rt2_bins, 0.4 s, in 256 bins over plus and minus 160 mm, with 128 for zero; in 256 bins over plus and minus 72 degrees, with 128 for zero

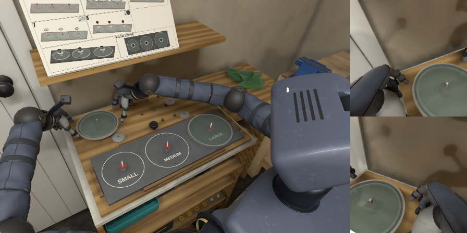R 675 111 66, 1 42 -91, 100 -2 0, 49, tips 15 3 125, 15 91 126, 6 44 74, -10 41 66, -21 39 59. L 680 284 65, -1 -42 -91, -100 3 0, 50, tips 15 -3 125, 15 -91 126, 6 -44 74, -10 -40 66, -21 -39 60. Base. Camera 11 306 671, 59 -43 -68, -54 -84 5

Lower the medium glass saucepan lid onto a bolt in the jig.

0 129 130 113 128 128 128 125 128 128 128 128 128 128 128 128 128 128 128 128 128 128 128 128 126 113 128 128 128 125 128 128 128 128 128 128 128 128 128 128 128 128 128 128 128 128 128 128
